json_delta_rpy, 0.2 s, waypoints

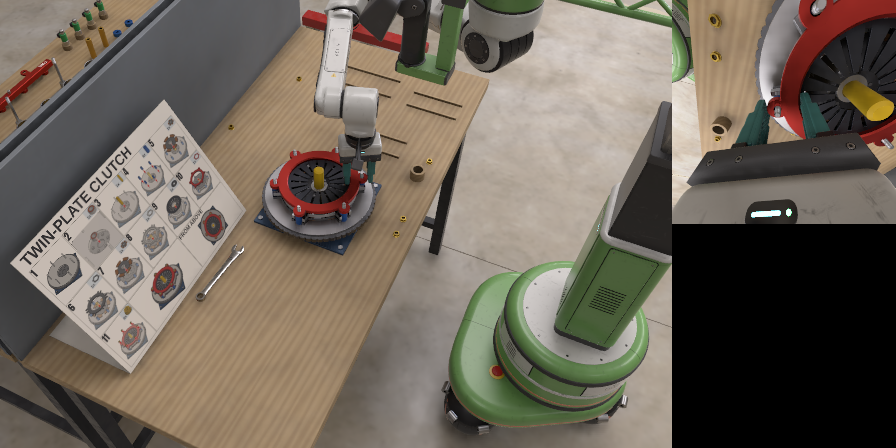R 555 150 94, 0 0 -100, 87 50 0, 45. Base. Camera 165 1132 1250, 26 -56 -79, -91 -42 0

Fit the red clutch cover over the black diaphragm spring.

{"arm": {"position": {"x": 0.2, "y": -0.1, "z": 0.0}, "rotation": {"roll": 0.0, "pitch": -0.1, "yaw": 0.0}, "grip": 0.59}, "base": {"forward": 0.0, "left": -0.1, "turn_left": 0.0}}
